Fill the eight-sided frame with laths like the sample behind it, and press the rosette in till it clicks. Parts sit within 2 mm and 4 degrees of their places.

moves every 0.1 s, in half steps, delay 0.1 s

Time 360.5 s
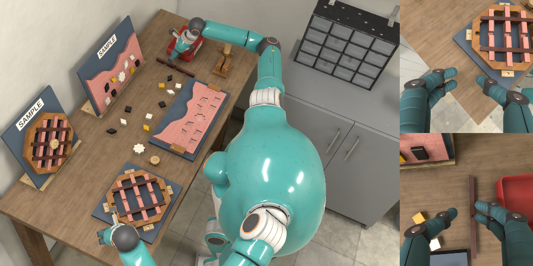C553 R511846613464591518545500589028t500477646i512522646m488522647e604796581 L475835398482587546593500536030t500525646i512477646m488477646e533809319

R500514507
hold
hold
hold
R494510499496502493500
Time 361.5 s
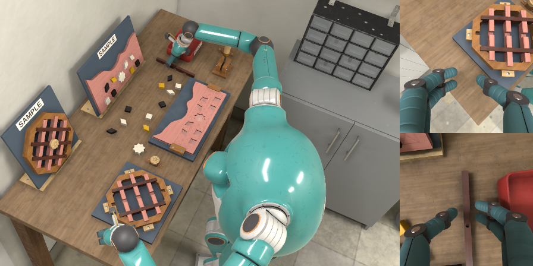C553 R509856614471595515546500589028t500477646i512522646m488522647e597797582 L475835398482587546593500536030t500525646i512477646m488477646e534809319

R500516500
hold
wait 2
Rt500505500i500496500m500495500
hold
Rt500505500i500496500m500495500
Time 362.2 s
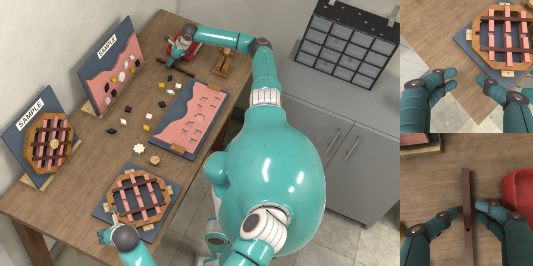C553 R509858614472595515546500589021t500480646i512519646m488519647e597798582 L475835398482587546593500536030t500525646i512477646m488477646e534808319

Rt500505500i500496500m500495500
Rt500505500i500496500m500495500
Rt500505500i500496500m500495500
Rt500505500i500496500m500495500
Rt500501500i500496501m500499500
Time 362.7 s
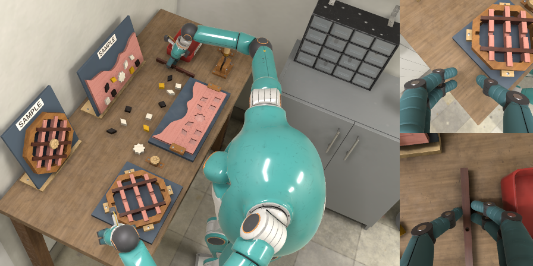C553 R509858614472595515546500589010t500487646i512514646m488513647e597798582 L475835398482587546593500536030t500525646i512477646m488477646e534808319

Rt500500499i500496500
Rt500504498i500499499m500496498
Rt500509497i500498498m500494498
Rt500511496i500496497m500492497
R500488500i500494497
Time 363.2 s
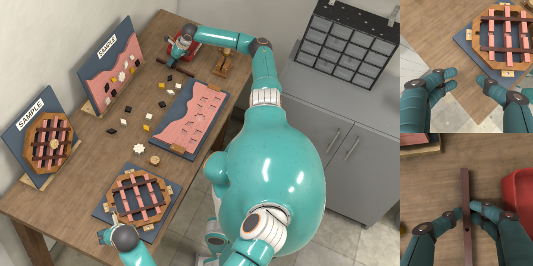C553 R509858614472595515546500589008t500488645i512514646m488512647e597798582 L475835398482587546593500536030t500525646i512477646m488477646e534808319

R500468500t500508497
R498448485500498500500i500494498
R495438458500494500500
R489446429500490500500
R485464408500488500500
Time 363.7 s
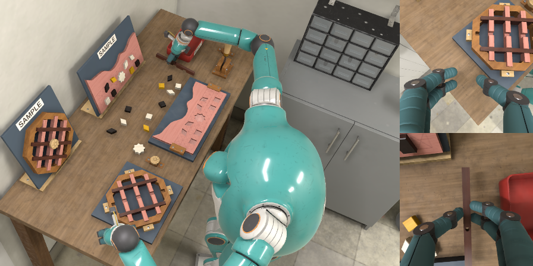C553 R508847608471595514543500590008t500488645i512513646m488512647e598792583 L475835398482587546593500536030t500525646i512477646m488477646e534808319

R484482396500486500500e498486501
R483492395498484501500e494486502
R483498395497484499500
R484498392497484499500
R484496392498484501500
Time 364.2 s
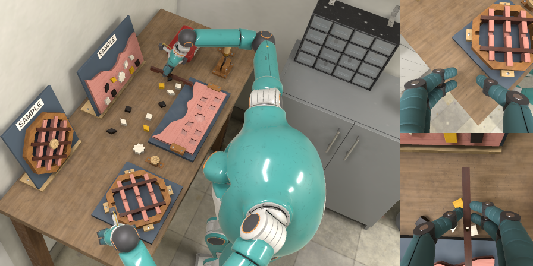C553 R504843576469595509529500596008t500488645i512513646m488512647e595788583 L475835398482587546593500536030t500525646i512477646m488477646e533809319

R482498393498484501500
R481498391500484500500
R482496393500484500500e444496497
R482496393498484501500e441534497
R483498390497484499500
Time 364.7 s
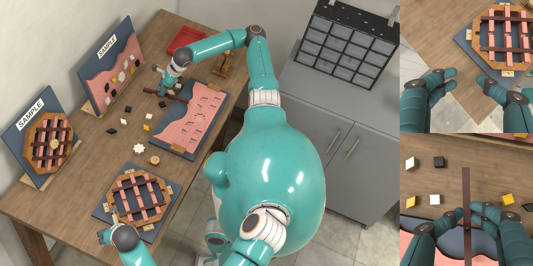C553 R499843547469595505515500599008t500488645i512513646m488512647e582787583 L475836398482587546593500536030t500525646i512477646m488477646e533809319

R480494390498484501500
R483502390497484499500
R481496391498484501500
R481496391500484500500
R484496392500484500500
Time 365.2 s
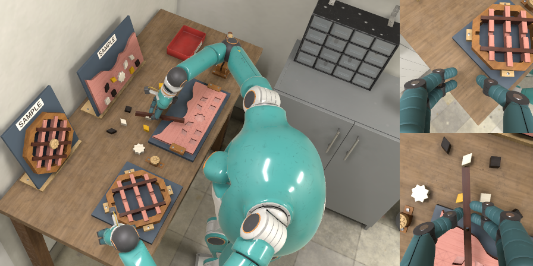C553 R495842517468595499500501600008t500488645i512513646m488512647e558803575 L475835398482587546593500536030t500525646i512477646m488477646e534808319

R484496392500484500500
R484498392498486501500
R484498392498486501500
R484498392500484500500
R484498392500484500500
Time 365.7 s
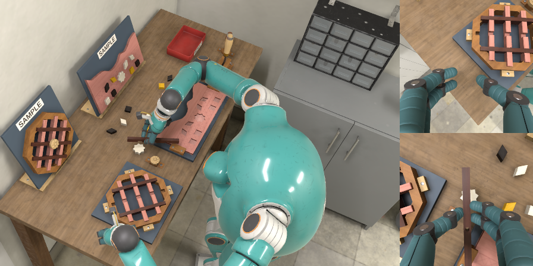C553 R491842490468595495488501599008t500488645i512513646m488512647e533812556 L475835398482587546593500536030t500525646i512477646m488477646e534808319

R484498392500484500500
R485498394498484501500e437500415
R485498394498484501500e444496415
R483500395498486501500e452496409
R483502395498486501500
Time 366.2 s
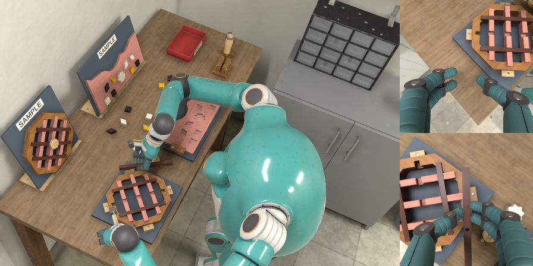C553 R486841461469595491473501596008t500488645i512513646m488512647e517813532 L475835398482587546593500536030t500525646i512477646m488477646e533808319

R487508400500486500500
R489516419500490500500
R492522446
R496520472
hold
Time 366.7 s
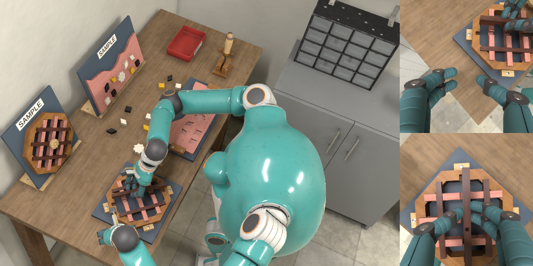C553 R483846439470595488465501594008t500488645i512513646m488512647e512814515 L475835398482587546593500536030t500525646i512477646m488477646e533808319

hold
hold
hold
R498502501
R498504501501500497500
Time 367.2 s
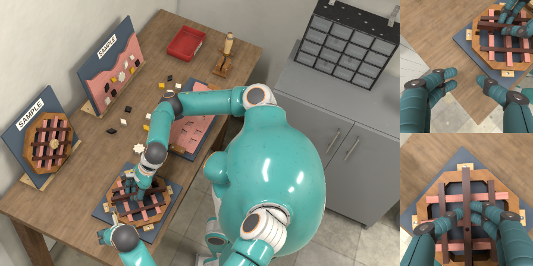C553 R483846439470595488465501594008t500488645i512513646m488512647e512814516 L475835398482587546593500536030t500525646i512477646m488477646e534808319

R500504500502498496500
R500504500
R500504500503498498500
R500506500
R499506498503498498500
